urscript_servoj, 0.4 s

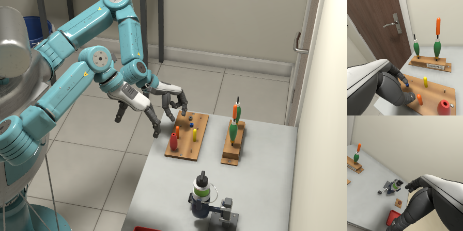R joints 136 9 -81 77 82 -97 67, 567 3 325, 0 0 -100, 100 0 0, 96, tips 15 -12 123, 21 106 124, 4 106 125. L joints -32 121 41 129 54 -76 143, 548 327 95, 37 -20 -91, -48 -88 -1, 16, tips 15 -25 125, 15 -69 125, 6 -43 74. Torso joints 166. Camera 1115 -1017 1374, -30 69 -66, 91 40 1
servoj([2.3668, 0.1486, -1.4069, 1.3429, 1.4239, -1.6861, 1.1766]) # right
rq_move(0) # right
set_thumb([0.015, -0.012, 0.123]) # right
set_index([0.021, 0.106, 0.124]) # right
set_middle([0.004, 0.106, 0.125]) # right
servoj([-0.5664, 2.1035, 0.7132, 2.2539, 0.9350, -1.3261, 2.4950]) # left
rq_move(212) # left
set_thumb([0.015, -0.025, 0.125]) # left
set_index([0.015, -0.069, 0.125]) # left
set_middle([0.006, -0.043, 0.074]) # left
set_torso([0.166])

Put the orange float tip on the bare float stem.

servoj([2.3672, 0.1486, -1.4069, 1.3441, 1.4237, -1.6862, 1.1775]) # right
servoj([-0.6165, 2.1223, 0.7002, 2.2982, 0.8761, -1.3269, 2.5707]) # left
set_thumb([0.015, -0.026, 0.125]) # left
set_middle([0.006, -0.043, 0.075]) # left
